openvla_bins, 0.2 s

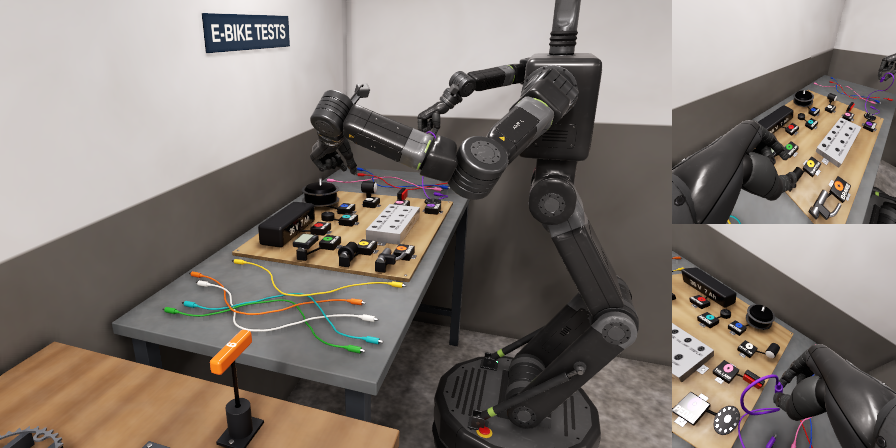R 322 -298 1823, -5 98 18, -96 -9 27, 1, tips 14 35 124, 16 57 125, 6 45 62, -10 43 56, -22 42 50. L 27 -134 1227, 46 64 62, 62 26 -74, 10, tips 15 -29 125, 15 -64 126, 6 -44 74, -10 -40 66, -21 -39 60. Base. Camera 1421, -2 -94 -35

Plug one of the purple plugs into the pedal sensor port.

128 164 100 108 148 143 1 127 123 131 127 133 131 128 128 128 128 128 128 128 128 128 128 128 128 128 128 128 27 128 128 128 128 128 128 128 128 128 128 128 128 128 128 128 128 128 128
